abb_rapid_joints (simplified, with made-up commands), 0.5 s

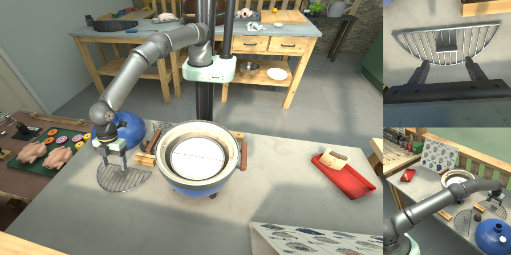R joints 15 77 1 38 4 51 -17, 797 -183 76, 26 0 -97, 0 100 0, 74. Torso joints 582. Base. Camera 1109 236 644, -70 -21 -68, -25 97 -4
MoveAbsJ [14.8,76.6,0.5,37.5,4.3,51.4,-17.1], v10, fine, tool0;
g_MoveTo 73.6;
Set_torso [582.4];
Set_base [0.0,0.0,0.0];

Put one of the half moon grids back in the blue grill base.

MoveAbsJ [14.9,80.1,0.6,35.5,4.3,49.9,-17.3], v80, fine, tool0;
